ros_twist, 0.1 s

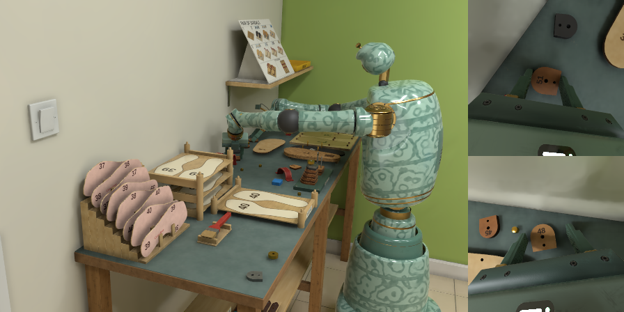R 727 -209 18, 58 24 -78, 38 -93 -1, 74. L 698 121 15, 18 -40 -90, -91 -41 0, 52. Base. Camera -55 1992 645, 36 -89 -30, -93 -38 2

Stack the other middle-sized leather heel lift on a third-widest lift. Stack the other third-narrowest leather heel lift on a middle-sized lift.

right_twist: {linear: {x: -0.001, y: -0.001, z: -0.015}, angular: {x: 0.00, y: 0.00, z: 0.00}}
right_gripper: {position: 0.034}
left_twist: {linear: {x: -0.007, y: 0.002, z: 0.000}, angular: {x: 0.00, y: 0.00, z: 0.00}}
left_gripper: {position: 0.042}
cmd_vel: {linear: {x: 0.000, y: 0.000}, angular: {z: 0.00}}
